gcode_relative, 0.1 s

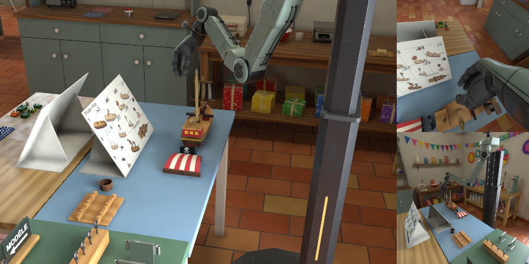R 543 -292 298, -6 47 -88, 76 -55 -34, 22, tips 19 36 148, 30 77 150, 8 77 150, -13 48 80. Base. Camera -81 1479 963, 26 -85 -45, -95 -30 1

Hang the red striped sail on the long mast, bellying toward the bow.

G91 G1 X6.1 Y19.8 Z-6.5 A1.4 B1.7 C1.2 S22.3
